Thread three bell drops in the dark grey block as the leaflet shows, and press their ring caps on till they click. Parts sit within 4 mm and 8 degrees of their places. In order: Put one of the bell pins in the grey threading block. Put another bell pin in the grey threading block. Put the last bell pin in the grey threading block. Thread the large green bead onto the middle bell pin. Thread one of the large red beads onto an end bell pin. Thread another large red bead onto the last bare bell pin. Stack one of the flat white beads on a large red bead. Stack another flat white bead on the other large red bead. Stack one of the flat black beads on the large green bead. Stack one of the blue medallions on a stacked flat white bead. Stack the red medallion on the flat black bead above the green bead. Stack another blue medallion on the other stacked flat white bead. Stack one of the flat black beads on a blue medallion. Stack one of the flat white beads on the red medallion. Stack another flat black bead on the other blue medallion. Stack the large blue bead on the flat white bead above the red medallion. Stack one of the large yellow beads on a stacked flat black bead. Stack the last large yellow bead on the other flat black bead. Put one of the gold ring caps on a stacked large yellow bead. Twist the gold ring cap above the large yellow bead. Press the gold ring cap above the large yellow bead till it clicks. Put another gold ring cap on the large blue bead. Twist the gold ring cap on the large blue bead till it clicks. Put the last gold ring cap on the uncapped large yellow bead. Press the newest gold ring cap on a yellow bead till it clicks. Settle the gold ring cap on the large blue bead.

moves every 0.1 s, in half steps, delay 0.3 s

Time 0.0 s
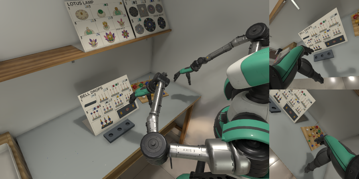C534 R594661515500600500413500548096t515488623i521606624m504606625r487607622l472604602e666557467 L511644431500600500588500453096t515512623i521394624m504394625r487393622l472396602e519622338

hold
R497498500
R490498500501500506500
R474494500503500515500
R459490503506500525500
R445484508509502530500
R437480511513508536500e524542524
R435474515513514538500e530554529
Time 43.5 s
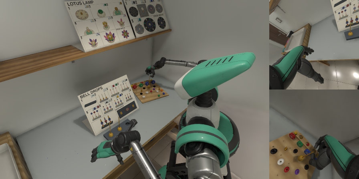C534 R537686578495600506434493575009t518529607i518565608m506543574r490540566l479539560e629630515 L472660353500600500595500469096t515512623i521394624m504394625r487393622l472396602e541625274

hold
hold
Rt500505500i500495500
hold
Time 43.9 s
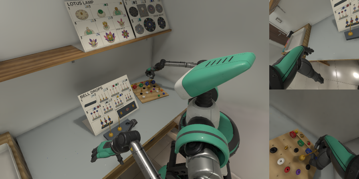C534 R537690579495600506434492575009t518529607i518565608m506543574r490540566l479539560e628630515 L472660353500600500595500469096t515512623i521394624m504394625r487393622l472396602e541625274

Ri500495500
Ri501495500
Rt500501500i501495500
Rt500502500i501495500
Rt499503500i500495500
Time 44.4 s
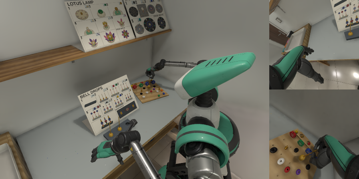C534 R537690579495600506434492575002t518534607i518560608m506543574r490540566l479539560e628630515 L472660353500600500595500469096t515512623i521394624m504394625r487393622l472396602e541625274

Ri500495500
Rt500503500
Rt500499499i500499499
Rt501502497i501497497m500500498r500500498l500500498
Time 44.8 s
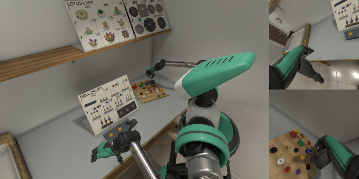C534 R537690579495600506434492575000t517536607i519554608m506543574r490540566l479539560e628630515 L472660353500600500595500469096t515512623i521394624m504394625r487393622l472396602e541625274

Rm500500497r500500497
Rt501504498i501496498m500500497l501500497
Ri500497499m500500497r500500497
Rm500500497r500500497l501501498
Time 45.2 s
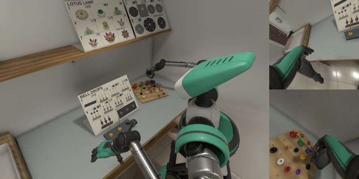C534 R537690579495600506434492575000t517536606i519552608m506543573r490540565l478539559e628630515 L472660353500600500595500469096t515512623i521394624m504394625r487393622l472396602e541625274

Rm500500497l500500498
Rm500500497r500501498l500500498
R500490497
R499474496
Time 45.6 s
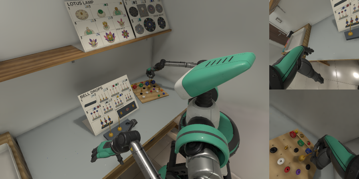C534 R537690579495600506434492575000t518537606i519552608m506544569r490540562l479540556e628630515 L472660353500600500595500469096t515512623i521394624m504394625r487393622l472396602e541625274

R494460481500498500500t500503499m500501499r499501499l500501499
R485452452499498498500e512502495
R475454426497496497500
R469462410496496495500
